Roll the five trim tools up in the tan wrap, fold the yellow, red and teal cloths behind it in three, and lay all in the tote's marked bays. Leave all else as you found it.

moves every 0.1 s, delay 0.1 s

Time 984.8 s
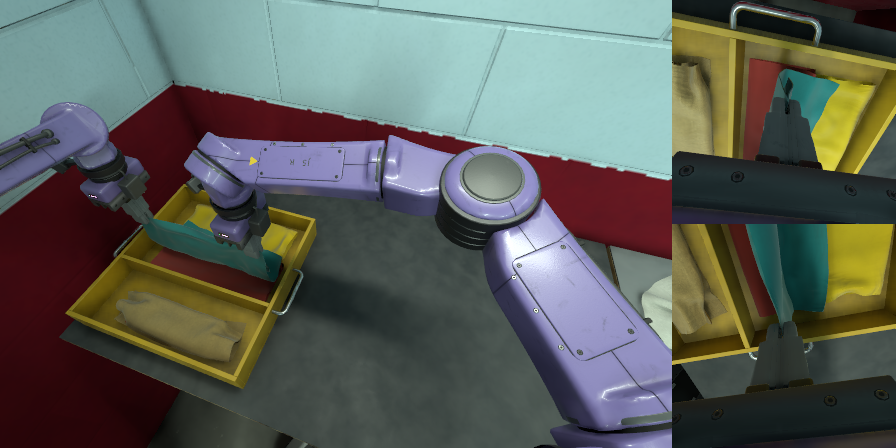C551 R460627333500600500532500595003e540561308 L399627354500600500532500595003e379564273 E497552

R498509493 L501509502e501506503
R498512492 L502513503
R498515492 L502515504
R499516493 L503517505
R500517497499500501500 L503517507499500501500
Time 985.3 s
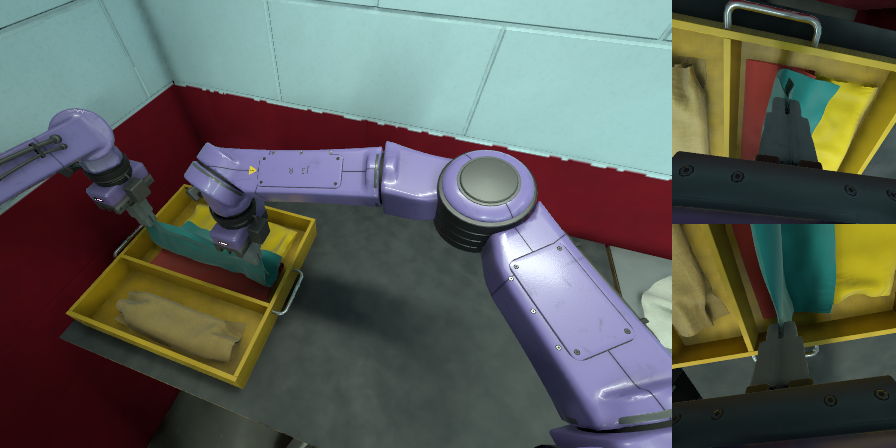C551 R460630331500600500532500595003e540563308 L399630355500600500532500595003e380566274 E497552

R501517502498500501500 L504517509
R503518509497500501500 L505517512497501501500
R505518514495500502500 L505517514496501502500
R506518516495500502500 L506517516495500502500
R507517518494501502500 L506517516495500502500
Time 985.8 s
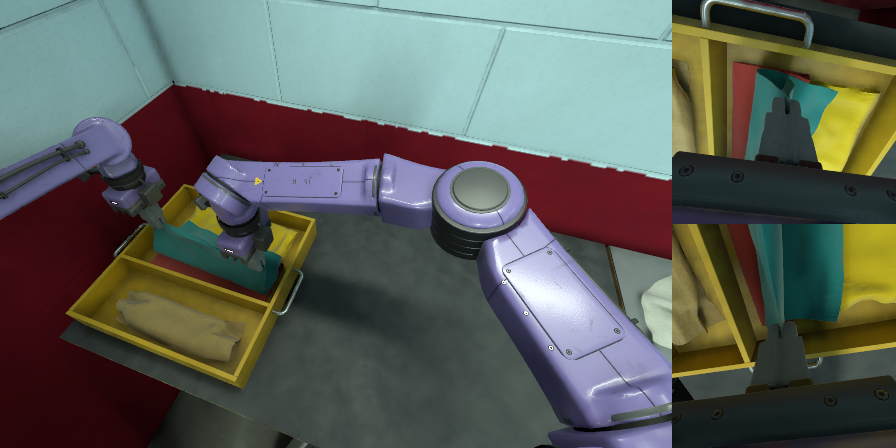C551 R460636331500600498532502595003e540567309 L400636358500600498532502595003e383568279 E497552

R507516517495500502500 L506516516495500502500
R506515517494500502500 L506515516494500502500
R506515516494500503500 L505515516494500503500
R506515516494500503500 L506515516494500503500
R506514516494500502500 L506514516494500503500
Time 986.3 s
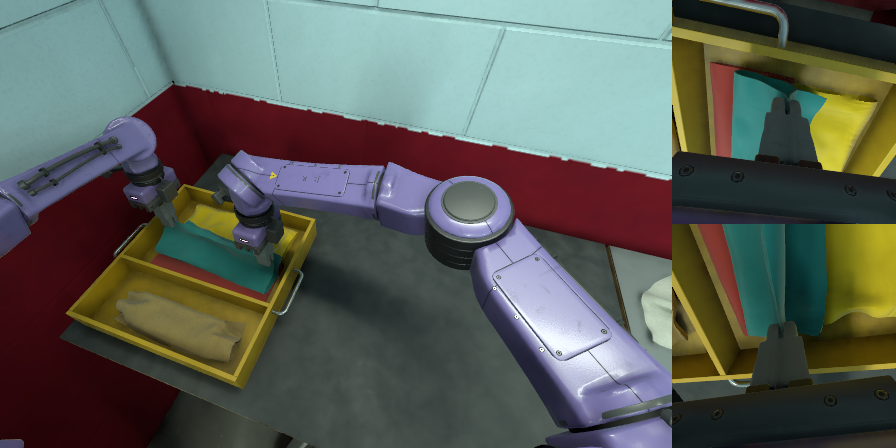C551 R463643338497599489532511594003e539573309 L403643365497599489532511594003e394571289 E497552

R505512514494500502500 L506512514494500502500
R504510512 L504509511
R503507508497500501500 L503507508497500501500
L502504505
R501502502
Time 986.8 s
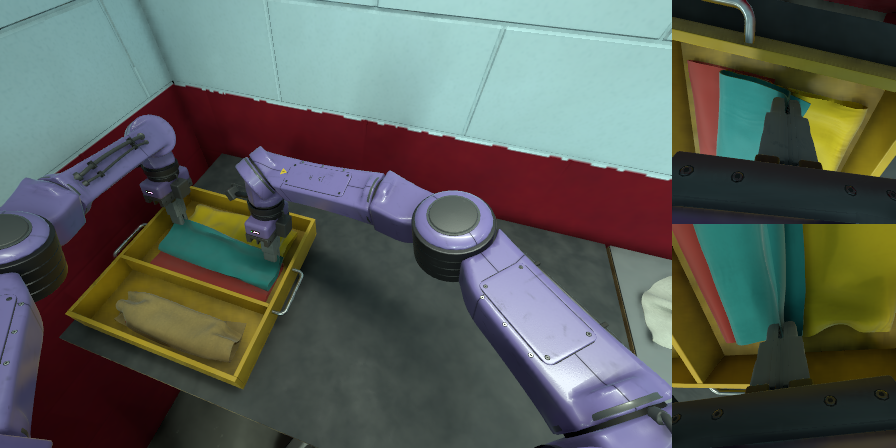C551 R464648344494598482532519593003e536578307 L404648370494598482531519593003e407576297 E497552

hold
hold
hold
hold
R501500503
R502501505500500500507 L500501500500500500510
